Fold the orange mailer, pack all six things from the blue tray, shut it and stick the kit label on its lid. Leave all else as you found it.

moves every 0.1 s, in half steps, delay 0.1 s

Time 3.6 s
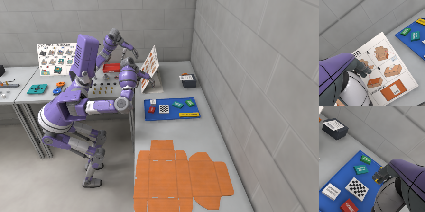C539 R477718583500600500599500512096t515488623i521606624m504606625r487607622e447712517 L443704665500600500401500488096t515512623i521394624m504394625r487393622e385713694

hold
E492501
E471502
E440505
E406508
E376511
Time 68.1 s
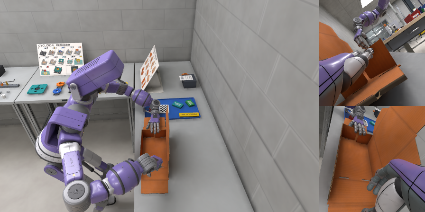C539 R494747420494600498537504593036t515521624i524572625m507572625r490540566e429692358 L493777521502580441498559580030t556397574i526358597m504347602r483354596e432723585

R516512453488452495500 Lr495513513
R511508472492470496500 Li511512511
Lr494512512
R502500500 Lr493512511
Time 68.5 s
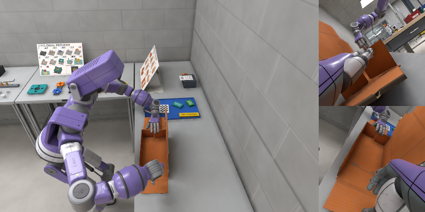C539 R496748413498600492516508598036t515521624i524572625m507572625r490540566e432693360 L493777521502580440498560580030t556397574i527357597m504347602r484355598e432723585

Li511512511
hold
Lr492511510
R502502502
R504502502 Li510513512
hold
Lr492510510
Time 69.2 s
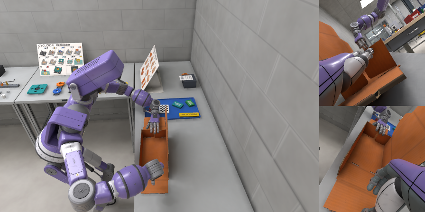C539 R497748413498600491516509598036t515521624i524572625m507572625r490540566e432693360 L493777521502580440498560580030t556397574i527356596m504347602r483356598e432723585

Li509513512r492510509
Lr492510510
Rt500499501i500504501m500501500 Lr491510510
Rt500485502i500519499m500511500r500500506 Li509513513r491510510
Rt497466498i499537494m499529497r498509529 Lr491510509
Rt498453488i498545486m498546489r497547548 Li509514513r492512511
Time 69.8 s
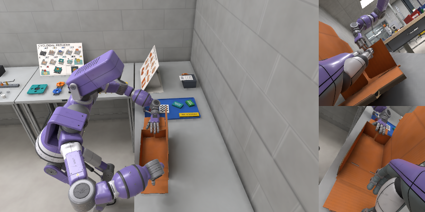C539 R497748413498600491516509598051t515514626i524582625m507577626r490540569e432693360 L493777521502580440498560580031t556397574i527355595m504347602r482354596e432723585

Rt501459483i497538484m498543486r494581535 Li509514513
Rt501474484i498524486r498575513 Lr493511510
Rt502488491m499516491r502550491 Lr493511510
Rr503520491 Li510513511
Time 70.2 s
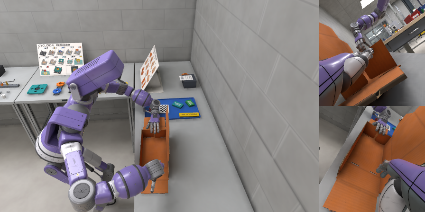C539 R497748413498600491516509598096t514467610i521627609m505624612r485617612e432693360 L493777521502580440498560580030t556397574i527357597m504347602r482355597e432723585

Rt501498497r501509495
R514512495500496500500
R535532486500490500500r500501499
R559552477500486500500e549520530 Li510513511r494511510
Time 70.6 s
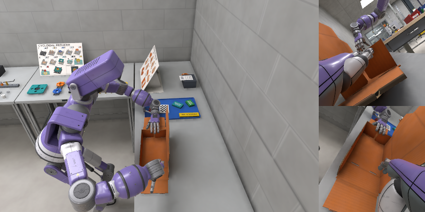C539 R499750412499600491514509599096t515464606i521630607m504631608r487631605e435695361 L493777521502580440498560580030t556397574i527357597m504347602r482355597e432723585

R575564471500482500500
R583568470500480500500
R587572472498480500500 Li510511510r494511510
R580560495498486498500 Lr494510510
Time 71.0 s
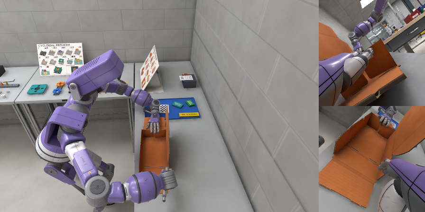C539 R514763406499600492501508600096t515464606i521630607m504631608r487631605e450702373 L493777521502580440498560580029t556397574i527358598m504347602r482356598e432723585

R563542529498492498500
R532526547498496498500 Li510513512r494511511
R496516542 Li510513512r494511511
R461508526 Li510513512
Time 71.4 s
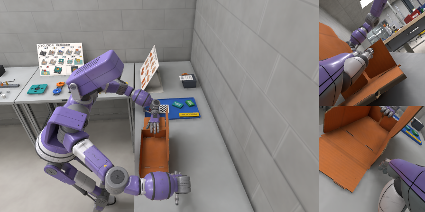C539 R524771412500600492495508600096t515464606i521630607m504631608r487631605e458705383 L493777522502580440498560580030t556397574i527356596m504347602r482354596e432723585

R443502514e454494448
R439498515e454490450 Lr495512512
R439498521e456490458
R443494532
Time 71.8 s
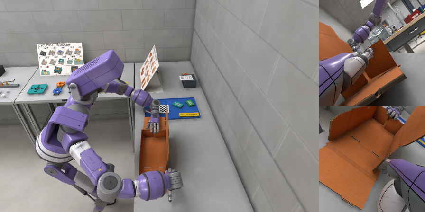C539 R512771415501600491496509599096t515464606i520629607m504631608r488631605e448704373 L493777521502580440498560580030t556397574i527356596m504347602r483355597e432723585

R452492542i502501500 Lr494511511
R458492552502504502500
R464494558502508502500 Lr493511510
R475498561500512500500 Lr493512511
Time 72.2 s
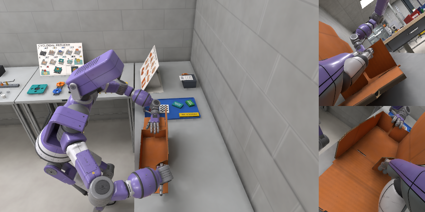C539 R502770424500600491498509600096t515464606i522630607m503630609r488631605e444703369 L493777521502580440498560580030t556397574i527357597m504347602r483354597e432723585

R485500565500516500500
R493500566502520500500i499500500m501501499 Lr492511510
R505502564502520500500e521504515 Li509513512
R512502552500516500500r499502498
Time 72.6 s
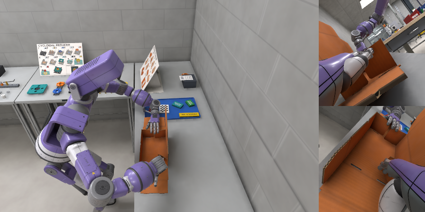C539 R499770437499600491511509599096t515464606i521630607m504631608r488629605e446705371 L493777521502580440499560580030t556397574i527357597m504347602r483356598e432723585

R517502531r499502498
R514500511r499502499 Li509513512
R504500500500496500500r499502499
R490500492500488500500
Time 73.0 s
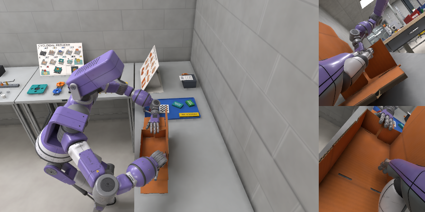C539 R501770443499600491515509598096t515464606i521630607m504631608r488631604e449705373 L493777521502580440499560580030t556397574i527357597m504347602r482355597e431723585

R473502483500476500500 Lr493510510
R459502472500476500500
R446502462500484502500
R444502448500492502500r500499501
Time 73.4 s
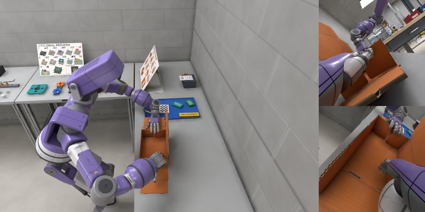C539 R495770438501600491501509600096t515464606i521630607m504631608r487632604e443704369 L493777521502580440499560580030t556397574i527357597m504347602r482354596e431723585

R455502432
R466500417
R472500409 Li509512511r493512511
R472502409
